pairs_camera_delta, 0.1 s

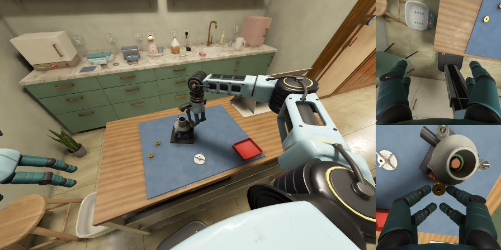R 40 -23 664, -1 68 73, -51 -63 58, 26, tips 19 -20 131, 19 22 131, -19 9 127, -19 -11 128. L -329 139 266, 0 69 73, 88 -34 33, 112, tips 19 66 131, 19 -66 131, -19 -66 131, -19 66 131. Base. Head -28 47. Camera 585, 0 -69 -73

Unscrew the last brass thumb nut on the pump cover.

R: position x=+3 y=+8 z=-6 rotation rx=-0.1 ry=+21.3 rz=+22.5 grip=+4 thumb thumb_x=-1 thumb_y=-2 thumb_z=+0 index index_x=+0 index_y=+1 index_z=+0 middle middle_x=+0 middle_y=+11 middle_z=+3 ring ring_x=+0 ring_y=-10 ring_z=+3 | L: position x=+0 y=+0 z=+0 | base forward=+0 left=+0 turn_left=+0.0 | head pan=+0.2 tilt=+0.0
